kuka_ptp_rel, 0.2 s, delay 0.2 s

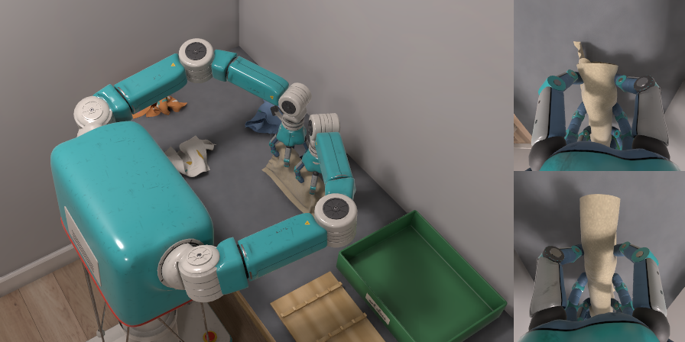R joints 96 36 -75 80 -82 90 109, 516 -88 112, -3 1 -100, -70 72 3, 55, tips 0 -34 123, 32 0 124, 0 35 124, -32 0 123. L joints 104 27 -84 72 -75 84 108, 514 28 113, -2 -1 -100, 72 69 -2, 50, tips 0 32 123, 35 0 124, 0 -31 123, -34 0 123. Torso joints 316. Base. Camera -270 -937 1484, 37 53 -76, 83 -55 2

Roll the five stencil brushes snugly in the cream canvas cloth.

R: PTP_REL {A1 0.56, A2 -1.83, A3 -0.12, A4 -5.10, A5 -0.13, A6 0.43, A7 -3.79}
R: GRIP(39.9)
L: PTP_REL {A1 0.24, A2 -1.77, A3 -0.01, A4 -5.06, A5 0.02, A6 0.82, A7 -2.72}
L: GRIP(35.3)
